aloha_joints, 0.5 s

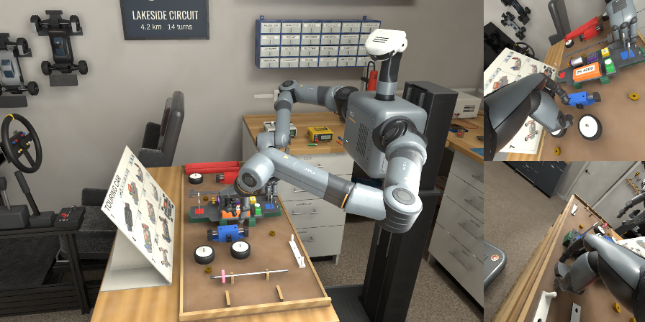R joints 68 69 -87 130 83 -34 -14, 427 -44 27, 0 0 -100, 8 100 0, 19, tips 17 22 123, 26 71 125, 6 44 70, -13 40 63. L joints 36 68 -27 105 91 -68 -23, 588 247 136, 0 0 -100, -53 85 0, 14, tips 17 -25 123, 25 -67 125, 6 -44 75, -13 -40 66. Torso joints 662. Base. Camera 670 1166 737, -10 -91 -41, -99 10 1
[0.635, 1.180, -0.470, 1.833, 1.594, -1.187, -0.409, 0.15, 0.017, -0.025, 0.123, 0.025, -0.067, 0.125, 0.006, -0.044, 0.075, -0.013, -0.040, 0.066, 1.186, 1.199, -1.515, 2.261, 1.440, -0.602, -0.236, 0.19, 0.017, 0.022, 0.123, 0.026, 0.071, 0.125, 0.006, 0.044, 0.070, -0.013, 0.040, 0.063, 0.662, 0.000, 0.000, 0.000]

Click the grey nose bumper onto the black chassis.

[0.645, 1.181, -0.466, 1.851, 1.600, -1.199, -0.399, 0.15, 0.017, -0.025, 0.123, 0.025, -0.067, 0.125, 0.006, -0.044, 0.075, -0.013, -0.040, 0.067, 1.202, 1.215, -1.499, 2.276, 1.470, -0.616, -0.240, 0.20, 0.017, 0.022, 0.123, 0.025, 0.071, 0.125, 0.006, 0.044, 0.074, -0.013, 0.041, 0.066, 0.662, 0.000, 0.000, 0.000]
